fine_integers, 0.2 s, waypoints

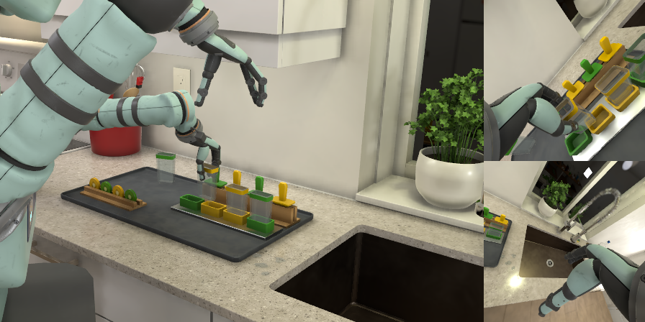R 406 14 371, 0 0 -100, 100 0 0, 81, tips 13 -10 103, 18 89 104, 3 90 105. L 458 421 106, 0 0 -100, -81 -59 0, 20, tips 12 -21 105, 18 -53 106, 3 -54 105. Base. Camera 174 -921 563, 25 92 -29, 97 -26 2
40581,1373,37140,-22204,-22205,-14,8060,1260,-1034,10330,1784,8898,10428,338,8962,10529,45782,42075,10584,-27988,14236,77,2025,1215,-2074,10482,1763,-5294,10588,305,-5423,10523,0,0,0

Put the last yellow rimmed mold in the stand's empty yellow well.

40524,1425,37169,-22199,-22216,25,8060,1258,-1031,10331,1785,8896,10429,337,8960,10529,46967,40310,10784,-28185,13875,87,622,1363,-3555,10038,1704,-4195,10243,401,-5128,10360,-6,6,-3
